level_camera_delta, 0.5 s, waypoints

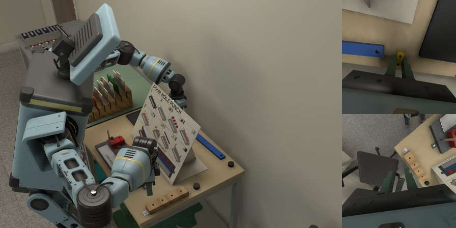R -127 1097 1001, 0 100 0, -13 0 99, 30. L -13 1263 1673, 0 100 0, -46 0 89, 15. Base. Camera 1280, -2 60 80, 100 4 0

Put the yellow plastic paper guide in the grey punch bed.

R500500500 L488473508500500500485 B500500500
